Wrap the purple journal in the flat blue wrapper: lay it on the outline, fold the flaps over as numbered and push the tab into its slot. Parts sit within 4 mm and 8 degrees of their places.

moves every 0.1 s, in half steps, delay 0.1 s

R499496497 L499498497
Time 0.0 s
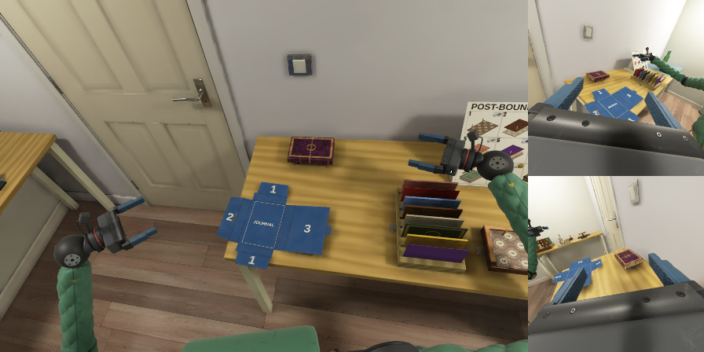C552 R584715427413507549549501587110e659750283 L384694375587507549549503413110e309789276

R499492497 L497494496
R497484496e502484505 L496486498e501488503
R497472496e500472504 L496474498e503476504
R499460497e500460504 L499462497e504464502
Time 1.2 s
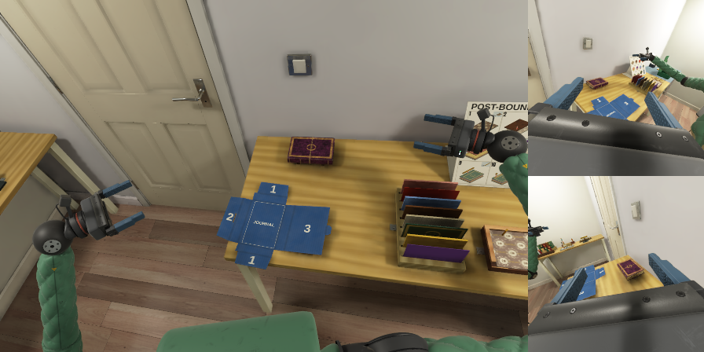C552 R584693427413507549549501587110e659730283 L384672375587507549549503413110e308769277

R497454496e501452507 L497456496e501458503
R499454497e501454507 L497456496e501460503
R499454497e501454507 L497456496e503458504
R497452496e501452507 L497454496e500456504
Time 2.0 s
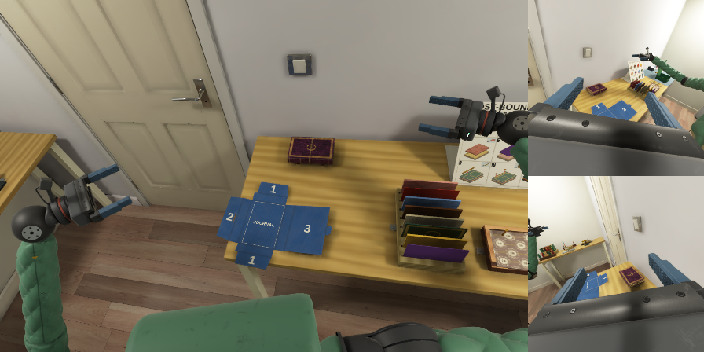C552 R584676427413507549549501587110e659712283 L384655375587507549549503413110e308751277

R497458496e499456506 L497462496e503462499
R497472496e498464504 L497474496e506472496
R497482496 L497484496e505484498
hold
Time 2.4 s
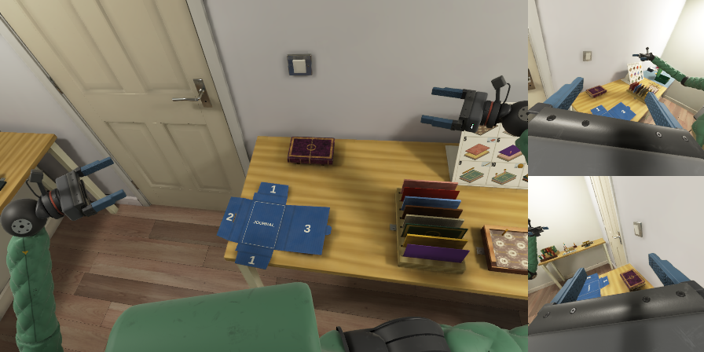C552 R584669427413507549549501587110e659704283 L384648375587507549549503413110e308744276

hold
hold
hold
hold
B499504495
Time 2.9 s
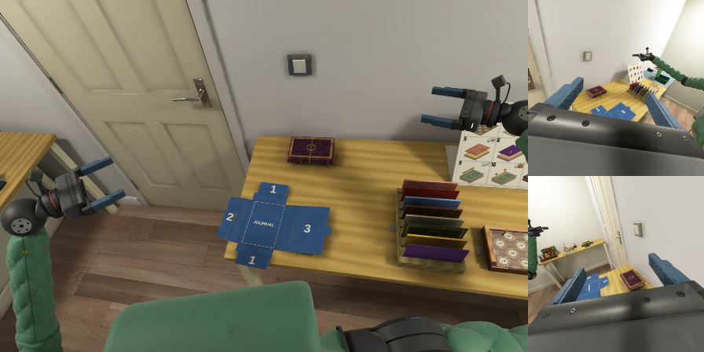C552 R584669427413507549549501587110e659703283 L384648375587507549549503413110e309743276

B496513483
B493526468
L492498494 B491539453
B489549442
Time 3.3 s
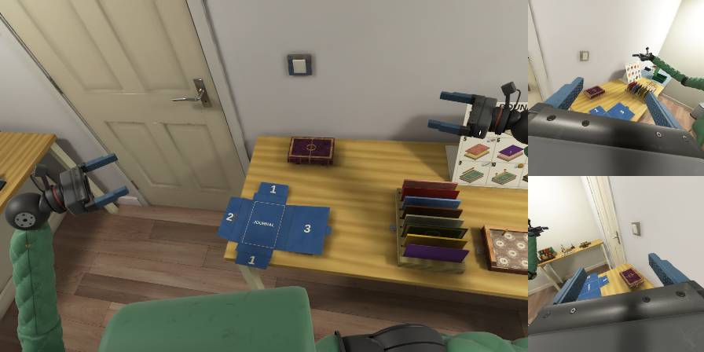C552 R590669416417507555555502584110e652703262 L387648378590508544543503410110e302743286

B488555434
B487558430
B487557430
B488552436
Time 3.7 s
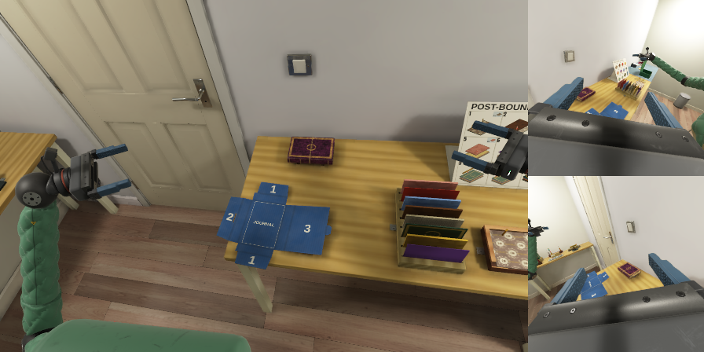C552 R597668383429507570570501571110e629703220 L391648385597507525525503403110e291743312

B490544445
B492534458
B495521475
R504500497
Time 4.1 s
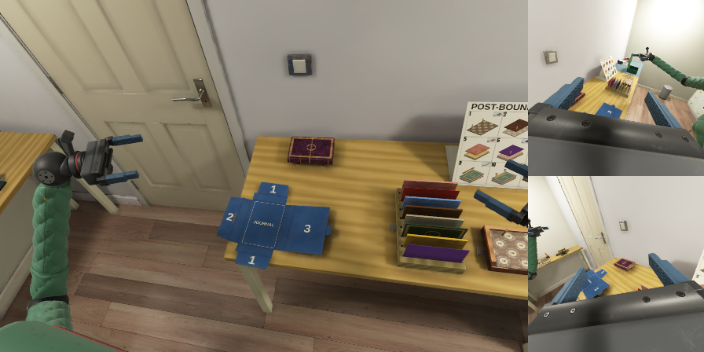C552 R600668358440507580580501560110e611703195 L396648390599507511510503401110e287743330

hold
hold
hold
hold
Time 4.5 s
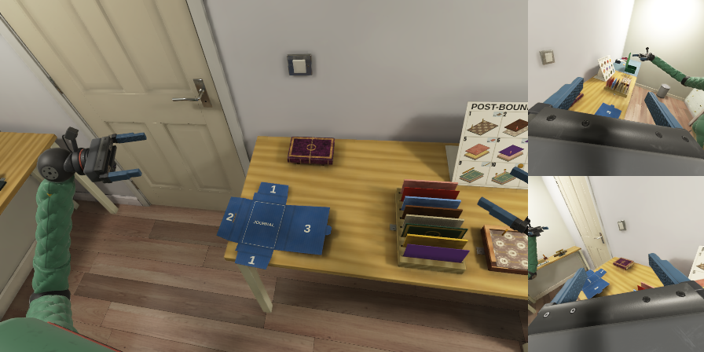C552 R602669357440507580580502560110e610704195 L397648390599508510510503401110e287743331

hold
hold
hold
hold
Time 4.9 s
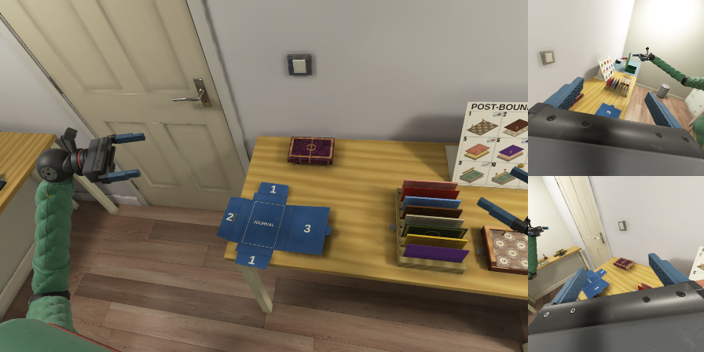C552 R600669357440507580580501560110e610703195 L396648390599507510510503401110e287743330

hold
R491504509499498497460 L504508506501500503460
R483512520497496496460 L511520517500502504460
R475522536496494494460 L522532532499502506460
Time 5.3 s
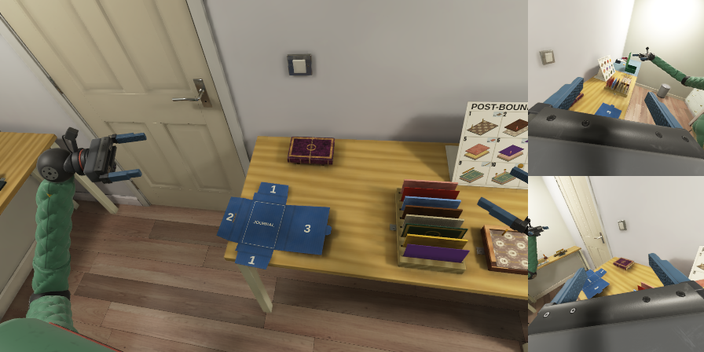C552 R600670358440508579580501561110e611702197 L398649391599509510510504401108e288743331

R472530546496492491464e527446539 L530540538500504509469
R470532550494492490500e529440544 L533544541500504509500
R473530544495492493500e519470550 L530540538500504509500
R473528540495492493500e507518557 L527538534500502509500
